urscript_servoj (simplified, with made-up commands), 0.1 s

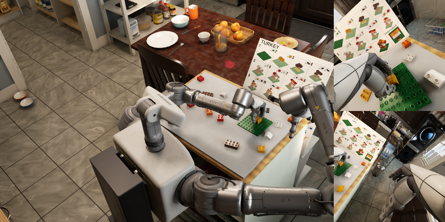R joints 75 68 -32 111 -105 101 -128, 560 -228 316, 0 0 -100, 100 0 0, 104, tips 9 -10 133, 25 112 135, 7 113 135, -11 113 131. L joints 60 38 -63 104 33 -86 80, 701 94 39, 1 0 -100, -99 -10 -1, 26, tips 15 -28 134, 25 -70 135, 6 -70 135, -11 -46 60. Torso joints 706. Base. Camera -313 -732 1291, 38 64 -67, 80 -59 -11
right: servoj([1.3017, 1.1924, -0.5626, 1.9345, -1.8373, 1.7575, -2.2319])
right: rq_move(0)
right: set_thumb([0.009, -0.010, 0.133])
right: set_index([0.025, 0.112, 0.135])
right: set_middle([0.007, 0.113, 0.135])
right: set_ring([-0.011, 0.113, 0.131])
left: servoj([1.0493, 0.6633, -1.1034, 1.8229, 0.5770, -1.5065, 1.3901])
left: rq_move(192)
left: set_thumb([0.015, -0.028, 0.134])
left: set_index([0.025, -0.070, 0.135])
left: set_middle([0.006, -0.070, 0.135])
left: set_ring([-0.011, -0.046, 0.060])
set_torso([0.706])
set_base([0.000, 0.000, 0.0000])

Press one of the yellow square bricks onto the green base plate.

right: servoj([1.3026, 1.1915, -0.5632, 1.9315, -1.8376, 1.7576, -2.2338])
left: servoj([1.0461, 0.6593, -1.1071, 1.8157, 0.5757, -1.5036, 1.3911])
left: rq_move(226)
left: set_thumb([0.015, -0.033, 0.133])
left: set_index([0.024, -0.067, 0.135])
left: set_middle([0.006, -0.068, 0.134])
